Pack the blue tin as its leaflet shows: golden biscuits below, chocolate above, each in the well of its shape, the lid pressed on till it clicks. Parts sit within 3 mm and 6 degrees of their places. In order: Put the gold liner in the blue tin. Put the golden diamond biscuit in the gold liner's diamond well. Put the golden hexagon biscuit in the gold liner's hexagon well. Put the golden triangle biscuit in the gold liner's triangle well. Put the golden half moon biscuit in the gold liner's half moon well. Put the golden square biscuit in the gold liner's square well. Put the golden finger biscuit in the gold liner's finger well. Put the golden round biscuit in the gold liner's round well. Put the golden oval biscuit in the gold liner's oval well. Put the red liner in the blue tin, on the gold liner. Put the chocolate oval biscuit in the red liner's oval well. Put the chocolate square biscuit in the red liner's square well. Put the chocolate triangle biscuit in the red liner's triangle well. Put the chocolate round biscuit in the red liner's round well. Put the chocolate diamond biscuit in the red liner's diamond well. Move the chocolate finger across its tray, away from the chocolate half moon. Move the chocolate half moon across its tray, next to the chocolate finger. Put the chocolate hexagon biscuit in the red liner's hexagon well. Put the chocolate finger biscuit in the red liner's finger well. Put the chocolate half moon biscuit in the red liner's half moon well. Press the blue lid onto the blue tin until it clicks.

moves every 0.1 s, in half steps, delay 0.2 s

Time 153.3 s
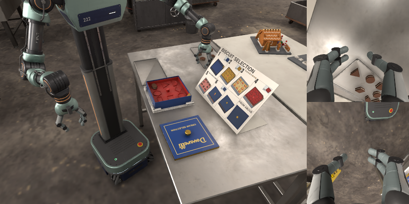C541 R407671406500600500579500561050t500466645i512533646m488533646e351633460 L578693569496600498421498561045t500531645i512470646m488469646e524594610

L524500605501530497500
L515498611500528496500
L505498612500526496500
L497498607501524497500
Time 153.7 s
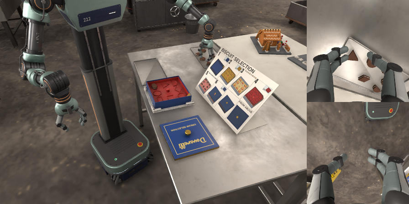C541 R407671406500600500579500561050t500466645i512533646m488533646e351633460 L586694591498600499437499577045t500531645i512470646m488469646e525590611

L489498609501524497500
L482502598501520497500
L479506586502518499500
L482510566502514499500
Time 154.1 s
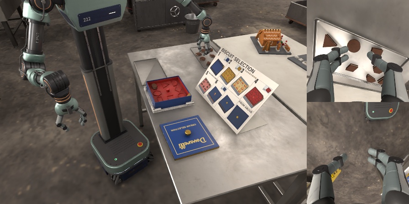C541 R407671406500600500579500561050t500466645i512533646m488533646e351633460 L585694615499600499451501587045t500531645i512470646m488469646e525584614

L486514545500508500500
L491510525500504500500
hold
hold
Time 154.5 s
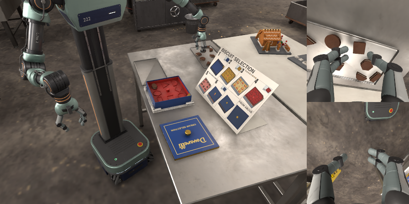C541 R406671406500600500579500561050t500466645i512533646m488533646e352633460 L582697628499600499459501591045t500531645i512470646m488469646e522588615

L497498499
hold
L496502500
L495516498502504499500
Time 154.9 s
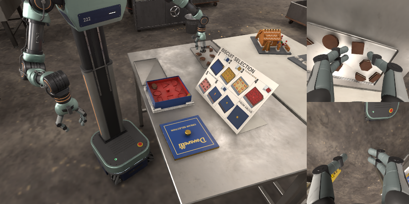C541 R407671406500600500579500561050t500466645i512533646m488533646e352633460 L582697628500600499459500591045t500531645i512470646m488469646e522589615

L495528498502506499500
L497528497
L497522497500502500500
L497514499
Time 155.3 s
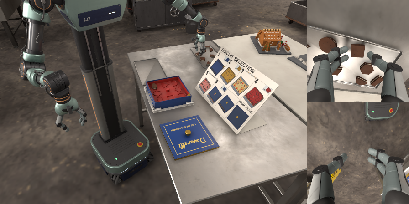C541 R407671406500600500579500561050t500466645i512533646m488533646e352633460 L582702628500600500462500592045t500531645i512470646m488469646e520594614

L496508500
L496502502
L498500501
hold
